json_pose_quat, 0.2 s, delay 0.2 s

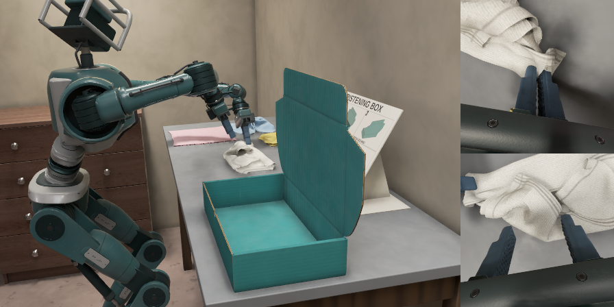R 489 67 95, 38 0 -93, 1 -100 0, 55. L 580 177 20, 7 -44 -89, 0 90 -45, 5. Base. Camera 187 -1487 497, 18 94 -29, 98 -20 -4
{"right": {"position": [0.489, 0.067, 0.095], "rotation": [0.002, -0.981, -0.003, -0.193], "gripper": 0.055}, "left": {"position": [0.580, 0.177, 0.020], "rotation": [0.033, -0.010, 0.973, -0.228], "gripper": 0.005}, "base": [0.000, 0.000, 0.000]}

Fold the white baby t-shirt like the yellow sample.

{"right": {"position": [0.536, 0.080, 0.081], "rotation": [0.004, -0.987, -0.006, -0.163], "gripper": 0.052}, "left": {"position": [0.580, 0.177, 0.019], "rotation": [0.031, -0.011, 0.967, -0.254], "gripper": 0.000}}
